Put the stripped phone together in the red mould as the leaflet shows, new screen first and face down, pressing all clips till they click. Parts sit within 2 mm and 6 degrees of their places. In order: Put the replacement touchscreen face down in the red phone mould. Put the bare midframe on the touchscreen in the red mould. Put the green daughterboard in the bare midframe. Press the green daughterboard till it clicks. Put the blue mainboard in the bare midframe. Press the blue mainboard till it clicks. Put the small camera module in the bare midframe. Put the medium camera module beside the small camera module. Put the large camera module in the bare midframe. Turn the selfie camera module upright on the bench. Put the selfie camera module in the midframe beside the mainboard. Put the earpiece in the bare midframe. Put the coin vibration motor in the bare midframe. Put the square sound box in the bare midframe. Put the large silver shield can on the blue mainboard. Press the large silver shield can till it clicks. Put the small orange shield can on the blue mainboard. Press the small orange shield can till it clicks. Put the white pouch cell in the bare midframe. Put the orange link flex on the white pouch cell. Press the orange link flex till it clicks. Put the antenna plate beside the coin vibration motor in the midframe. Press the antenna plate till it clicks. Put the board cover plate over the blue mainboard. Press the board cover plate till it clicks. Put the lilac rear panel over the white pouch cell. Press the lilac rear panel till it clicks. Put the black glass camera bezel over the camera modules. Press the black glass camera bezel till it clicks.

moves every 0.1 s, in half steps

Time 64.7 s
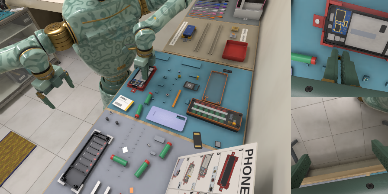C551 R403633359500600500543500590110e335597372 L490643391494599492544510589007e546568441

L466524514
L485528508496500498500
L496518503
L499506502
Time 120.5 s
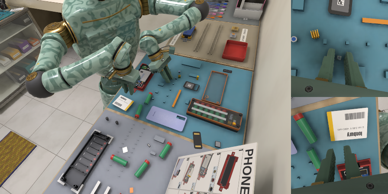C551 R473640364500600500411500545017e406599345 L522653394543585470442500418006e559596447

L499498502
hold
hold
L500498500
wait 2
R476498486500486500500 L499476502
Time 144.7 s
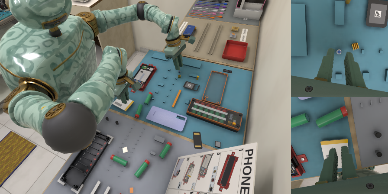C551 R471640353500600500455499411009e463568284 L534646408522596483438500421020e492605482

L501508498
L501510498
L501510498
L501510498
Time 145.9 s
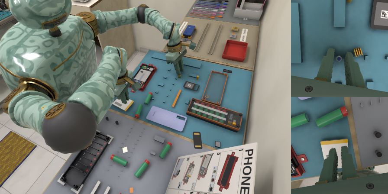C551 R471640353500600500455499411009e463568284 L536653407522596483438500421020e492609480

L498508499
L498508499
L500498500
hold
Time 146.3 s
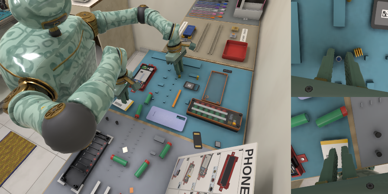C551 R471640353499600500455499411009e463568284 L536654407522596483438500421020e492609480

hold
hold
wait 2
L499492502
L499484502
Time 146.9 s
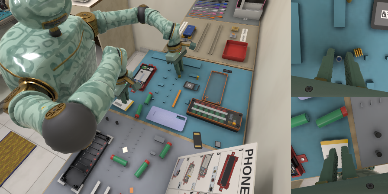C551 R471640353499600500455499411009e463568284 L536653407522596483438500421020e492609480

hold
hold
hold
L498498499500500500488
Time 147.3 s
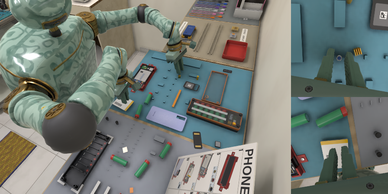C551 R471640353499600500455499411009e463568284 L536652407522596483438500421020e492608480

hold
hold
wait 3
L497476501
L492454503502504501500
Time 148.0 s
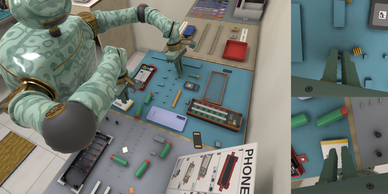C551 R471640353499600500455499411009e463568284 L536650407522596483438500421009e492607480

L468448506507520504500
L436460510510540507500
L409478516514558512500
L390492523518570514500
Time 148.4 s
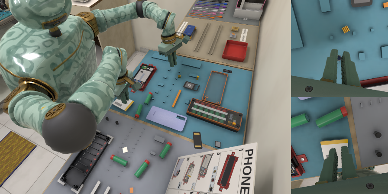C551 R471640353499600500455499411009e463568284 L524642409513598485420501440009e491602483

L382498525520574513500
L384502524522574509500
L401506522519562507500
L424514517515548505500
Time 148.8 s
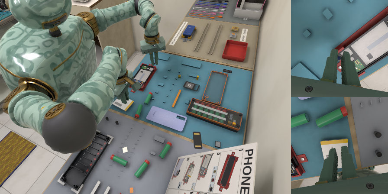C551 R471640353499600500455499411009e463568284 L501642414502600495401502486009e489600487

L453524512510530503500
L477530506505516503500
L490520502
hold
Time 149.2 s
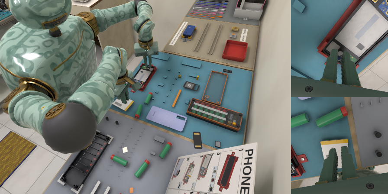C551 R471640353499600500455499411009e463568284 L495647416500600500400500501009e489602487

hold
hold
L500504500500502500500
L497506501
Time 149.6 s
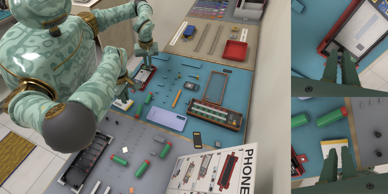C551 R471640353500600500455499411009e463568284 L495648416500600500400500502009e489602487

L496508500500502500500
L496508503
L497508501
L497508501
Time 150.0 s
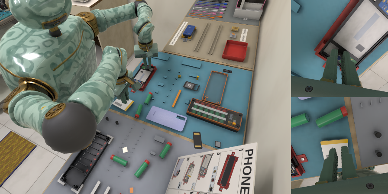C551 R471640353500600500455499411009e463568284 L494650416500600500400500502009e488604487

L498508499
L500506500
L500502496
L498500495
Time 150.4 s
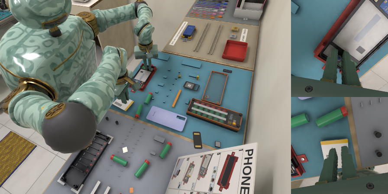C551 R471640353500600500455499411009e463568284 L494651415500600500400500502009e489605487

hold
L497500496500500500497
hold
hold
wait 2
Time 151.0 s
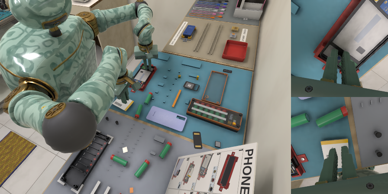C551 R471640353499600500455499411009e463568284 L494651415500600500400500502009e489605486

L498498499500500500500
hold
hold
hold
L498498499500500500500
hold
hold
hold
L500500500500500500505
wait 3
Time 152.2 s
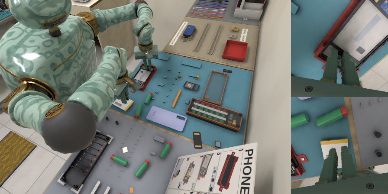C551 R471640353500600500455499411009e463568284 L494651415500600501400500502009e489604486

hold
hold
hold
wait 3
L498490499498510499500
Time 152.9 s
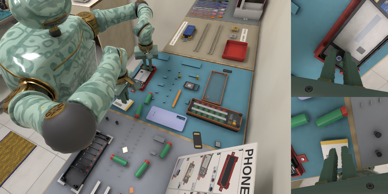C551 R471640353499600500455499411009e463568284 L494651415500600501400500502014e489604486

L497484501497524501500
L498486504500538500500
L500496504500546500500
L500498504500546500500
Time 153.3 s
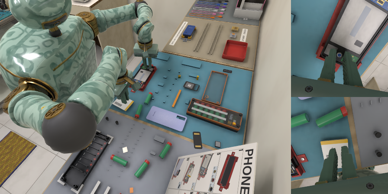C551 R471640353500600500455499411009e463568284 L494649416500600500403500522014e489605487

L499500506500538500486
L498500504500524500500
hold
L500498500
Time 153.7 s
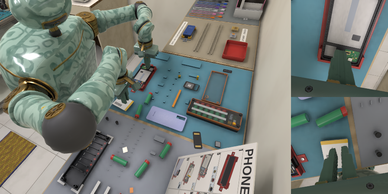C551 R471640353500600500455499411009e463568284 L494649417500600500411500545000e488607487

L500498500
L498504499
L498510499
L500512500
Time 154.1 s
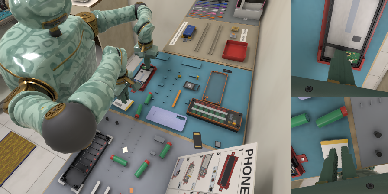C551 R471640353500600500455499411009e463568284 L494650417500600500410500544000e488608487

L500510500
hold
hold
hold
R522500489499498497523 L497490501
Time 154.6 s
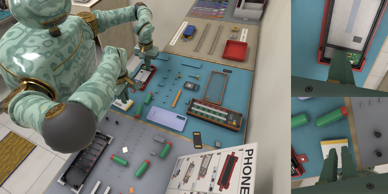C551 R471640353500600500455499411009e463568284 L494651417500600500410500544000e488608487

R546500476498498495500 L497474501
R569500461496498491500 L500466500
R585498451495496488500 L501468498
R597498446495494488500 L500480500
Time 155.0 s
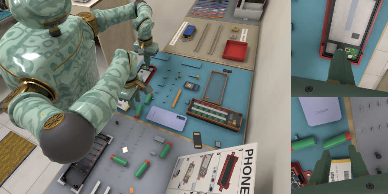C551 R484640345505600497457500410032e461572279 L494645417500600500410500544000e488604487

R600500445495494488500
R602500444495494488500
R601500446494494486500
R601500446494496486500 L498500499
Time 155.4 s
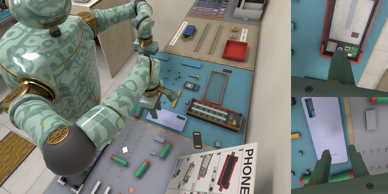C551 R506640334512599494461499408032e461578276 L494644417500600500410500544000e488603487

R601498446496496487500
R602498444496494487500
R600500445496494487500e511524505
R599500447495494484500e514520512
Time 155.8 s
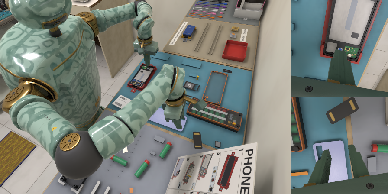C551 R527640322520598492464499407032e463583277 L494645416500600500410500544000e489603487

R601498448495494484500
R598500449496494487500
R590504451497496487500
R565514466496498489500
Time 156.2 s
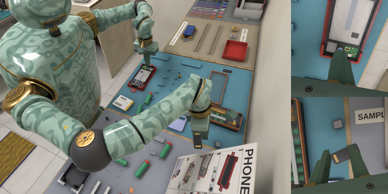C551 R547641311529595490468499405032e468589281 L494645417500600500410500544000e489603487

R539522481497498492500
R516516495
R504504500
hold
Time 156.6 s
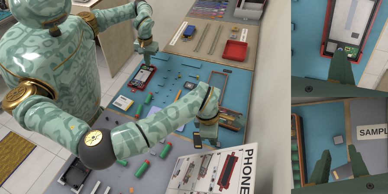C551 R552644308531594489469499405032e469592283 L494645416500600500410500544000e489603487

hold
hold
hold
R500500500
R503504499
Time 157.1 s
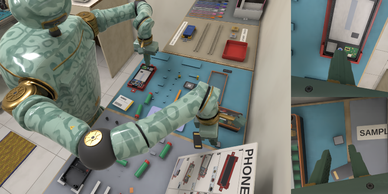C551 R552644308532594489469499405032e469592283 L494645417500600500410500544000e488603487

R503508499
R503510499
R504508500
R504508500
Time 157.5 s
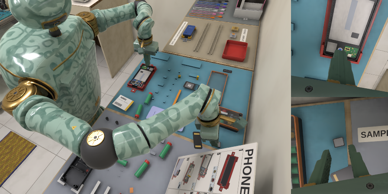C551 R553646308532594489469500405032e470593284 L494645417500600500410500544000e488603487

R503508499
R504510497500498500500
R504510497
R503508499
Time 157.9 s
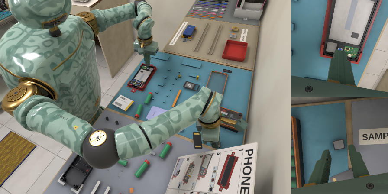C551 R554648307532594489470499405032e470595284 L494645417500600500410500544000e488603487

R503508499
R504508497
R504508497
R503508499
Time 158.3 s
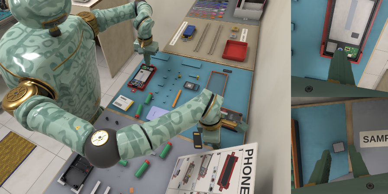C551 R555650307532594489470500405032e471596285 L494645417500600500410500544000e488603487

R503508499
R505508498
R505508498
R503508499
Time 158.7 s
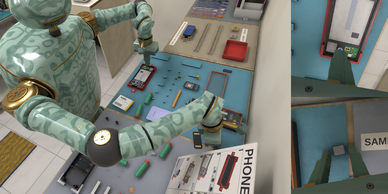C551 R556652307532594489470499405032e471597286 L494645417500600500410500544000e488603487

R500510500
R500510500
R500510500
R500498500
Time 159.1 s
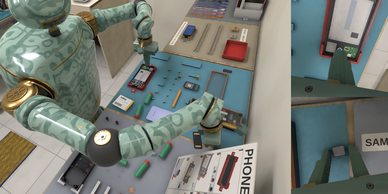C551 R556653307532594489470500405032e472598286 L494644417500600500410500544000e488603487

hold
hold
hold
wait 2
R498498499501498498500
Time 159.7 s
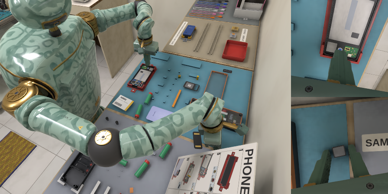C551 R556653307532594489470499405032e472598286 L494645417500600500410500544000e488603487

R498496499501496498485
hold
hold
hold
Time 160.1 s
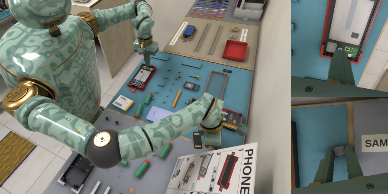C551 R556653306533594490471500404021e471598286 L494645417500600500410500544000e488603487

hold
hold
R500476500 L511488519500488500500
R499452502 L525480540500476500500
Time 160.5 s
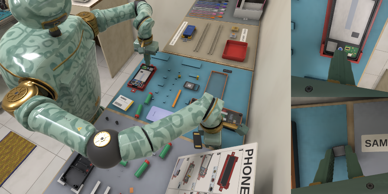C551 R556652306533594490471500404021e471597286 L495644418500600500409500542000e488603488

R492436512 L540482567500460500500
R485440526502502501500 L552488587500446500500
R470460554503502504500 L560492598500440500500
R455482580504504506500 L562494599503438499500
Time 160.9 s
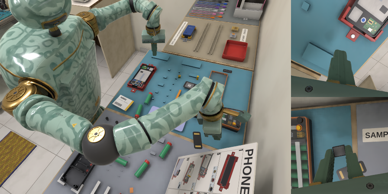C551 R553640312532594491471501404021e471591286 L506641434499600499400500507000e478600500

R445494595505504507500e504476513 L560494598503438499500
R442500601507504508500e506476519 L558494594501442498500
R442500601506504505500 L547496575501454498500
R444500602506504505500 L532496552503468499500
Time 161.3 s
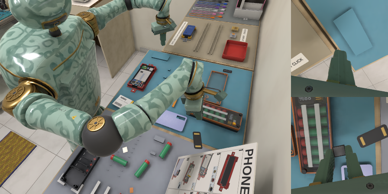C551 R543640330529596493468503405021e472587289 L517640451500600499405499470000e471600506

R444500602507504508500 L516498526502482501500
R441502602507504508500 L504498509
R441502602506504505500
R442502601506504505500 L500498500501500498500
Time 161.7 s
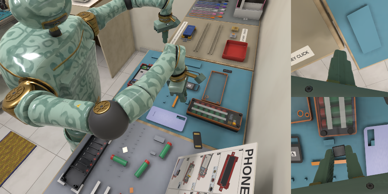C551 R532640352525597497465506407021e475584298 L520640456499600500408499460000e470599506

R444502602508502506500
R444500602508502506500e512482560 L498500499
R444500602506504505500
R443500599506504505500
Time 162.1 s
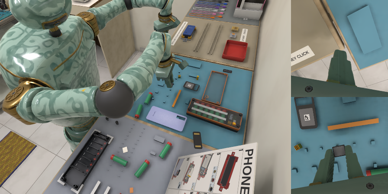C551 R519641376521598501462509408021e478580311 L520640456500600500408500460000e470599506

R443502599508504506500
R443502599508504506500
R444502602506504505500
R445502600506504505500
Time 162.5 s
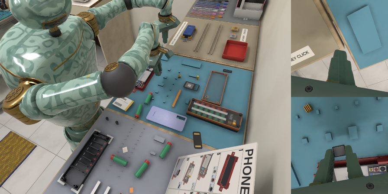C551 R508642397517598505458511410021e479579326 L520640456500600500408500460000e470599506

R451506587506502505500
R460512570507502504500
R473520545
R486524522
